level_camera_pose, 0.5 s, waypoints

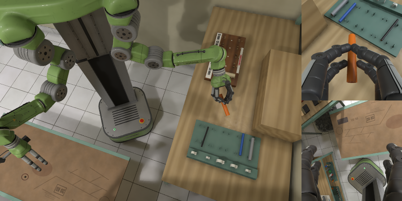R -642 957 140, 6 95 -29, -84 21 50, 126, tips 18 -74 147, 18 74 147, -18 74 147, -18 -74 147. L 320 979 428, 24 71 -66, -96 8 -27, 0, tips 18 4 146, 18 -8 146, -18 -15 147, -18 17 146. Base. Camera 1094, -6 91 41, 100 7 0
R340739285506595471416521550126t500500500i500500500m500500500r500500500 L580745357524571434404508473000t500500500i500500500m500500500r500500500 B500500500

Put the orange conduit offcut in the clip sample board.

L595746400554572456434503425000t500498499i500504498m500504499r500496499
